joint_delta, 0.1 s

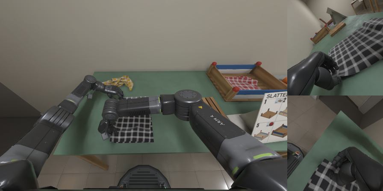R joints 70 -7 -98 83 69 -63 4, 311 176 35, 0 -31 -95, 2 95 -31, 21, tips 15 30 124, 21 65 125, 4 66 126, -13 65 122, -27 66 109. L joints 55 24 -43 37 102 -80 -94, 560 183 31, 1 -28 -96, -3 96 -28, 18, tips 15 -30 124, 21 -63 125, 4 -62 126, -13 -65 122, -28 -67 110. Torso joints 391. Base. Head 0 48. Camera 72 2 621, 67 0 -74, 0 -100 0

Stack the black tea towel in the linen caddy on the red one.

R489500513500489488495504t500497500i500501500m500501500r500502500l499503500 L502500498500497500502507t501503500i500496500m501495499r500498500l500498499 T501 B500500500 E501499
